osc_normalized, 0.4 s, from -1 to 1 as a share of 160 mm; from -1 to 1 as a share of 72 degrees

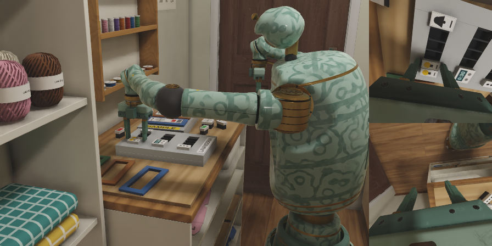R 273 -480 120, -1 0 -100, -11 99 0, 70. L 625 84 69, 0 0 -100, -100 0 0, 53. Base. Camera 73 1246 532, 29 -91 -31, -95 -30 0

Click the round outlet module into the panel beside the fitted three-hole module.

[0.244, 0.470, 0.047, 0.007, 0.000, 0.241, 0.13, -0.020, 0.268, 0.186, 0.000, 0.000, 0.000, 0.04, 0.000, 0.000, 0.000]
